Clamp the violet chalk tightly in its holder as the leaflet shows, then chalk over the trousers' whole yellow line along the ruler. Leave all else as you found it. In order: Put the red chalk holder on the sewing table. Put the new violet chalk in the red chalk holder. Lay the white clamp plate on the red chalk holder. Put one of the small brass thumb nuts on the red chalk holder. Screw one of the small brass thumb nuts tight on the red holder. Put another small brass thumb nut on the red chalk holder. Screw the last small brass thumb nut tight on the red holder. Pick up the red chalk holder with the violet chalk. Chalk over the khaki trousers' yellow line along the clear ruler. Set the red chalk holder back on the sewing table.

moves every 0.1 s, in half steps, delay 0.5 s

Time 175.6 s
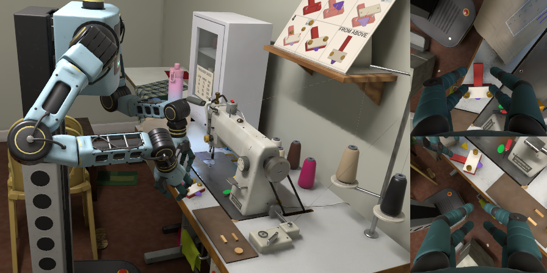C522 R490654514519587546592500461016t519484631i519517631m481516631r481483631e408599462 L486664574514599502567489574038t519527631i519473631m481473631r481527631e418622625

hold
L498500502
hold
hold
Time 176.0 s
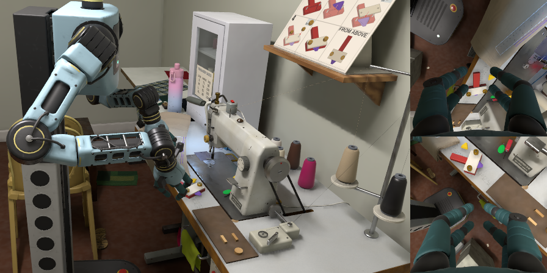C522 R490654514519587546592500461016t519484631i519517631m481516631r481483631e408599462 L473657581533594504563474573038t519527631i519473631m481473631r481527631e405620636

hold
hold
hold
hold
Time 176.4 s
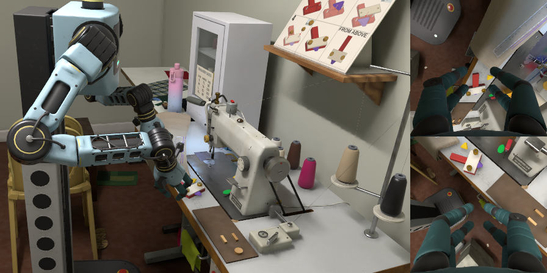C522 R490654514519587546592500461016t519484631i519517631m481516631r481483631e408599462 L472656582534594505563473573038t519527631i519473631m481473631r481527631e405620636

hold
hold
hold
hold
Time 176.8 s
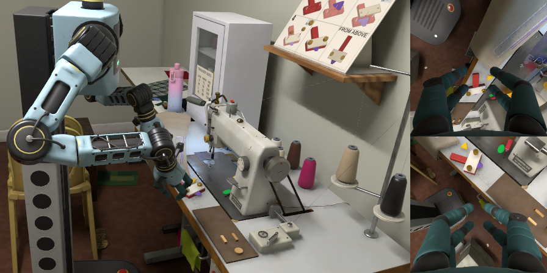C522 R490654514519587546592500461016t519484631i519517631m481516631r481483631e408599462 L472656582534594505563473573038t519527631i519473631m481473631r481527631e405620636

hold
hold
hold
hold
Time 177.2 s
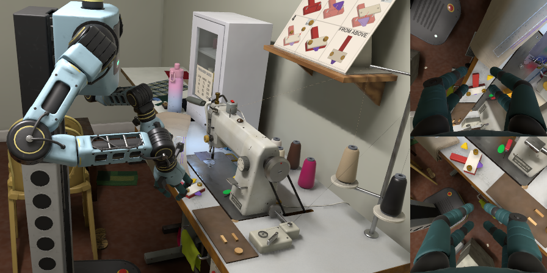C522 R490654514519587546592500461016t519484631i519517631m481516631r481483631e408599462 L472656582534594505563473573038t519527631i519473631m481473631r481527631e405620636

done
